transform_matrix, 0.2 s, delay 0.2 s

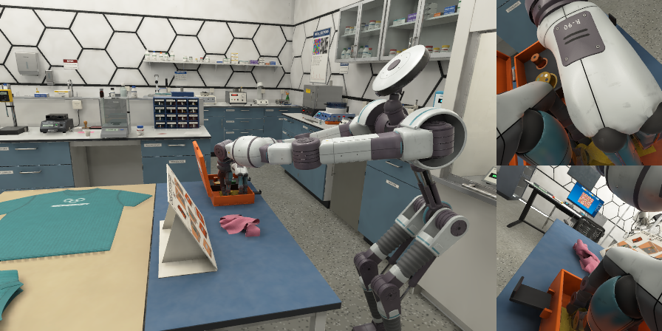R 760 -239 838, 1 34 -94, 3 94 34, 0, tips 19 50 152, 34 64 155, 9 69 153. L 841 -245 835, -7 31 -95, -20 93 32, 0, tips 21 -46 152, 33 -64 155, 9 -65 153. Base. Camera 903 1322 1445, -10 -95 -28, -99 10 3
right matrix: -1.000 0.027 0.010 0.760 0.028 0.940 0.340 -0.239 0.000 0.340 -0.941 0.838; gripper: 0.000; thumb: 0.019 0.050 0.152; index: 0.034 0.064 0.155; middle: 0.009 0.069 0.153
left matrix: -0.977 -0.201 -0.073 0.841 -0.214 0.926 0.312 -0.245 0.004 0.321 -0.947 0.835; gripper: 0.000; thumb: 0.021 -0.046 0.152; index: 0.033 -0.064 0.155; middle: 0.009 -0.065 0.153
base: 0.000 0.000 0.000

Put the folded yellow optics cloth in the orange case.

right matrix: -1.000 0.027 0.010 0.761 0.028 0.940 0.340 -0.239 0.000 0.340 -0.940 0.838; gripper: 0.032; thumb: 0.022 0.032 0.153; index: 0.034 0.083 0.155; middle: 0.009 0.084 0.154
left matrix: -0.977 -0.201 -0.072 0.841 -0.214 0.926 0.312 -0.245 0.004 0.321 -0.947 0.835; gripper: 0.033; thumb: 0.021 -0.031 0.153; index: 0.033 -0.087 0.154; middle: 0.009 -0.085 0.154
